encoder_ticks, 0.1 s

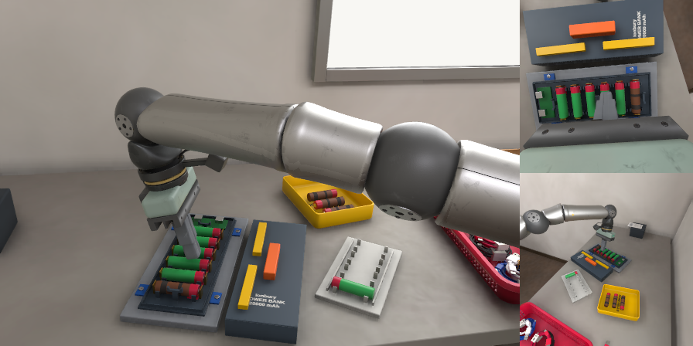R joints 24 77 -48 27 39 98 153, 594 -394 875, -25 7 -96, 30 96 0, 0. Torso joints 488. Camera 604 216 1301, -17 -89 -43, -98 17 3
2321,2922,1505,2361,2495,3161,3789,0,488

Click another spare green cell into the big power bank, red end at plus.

2250,2865,1489,2484,2491,3131,3770,21,488
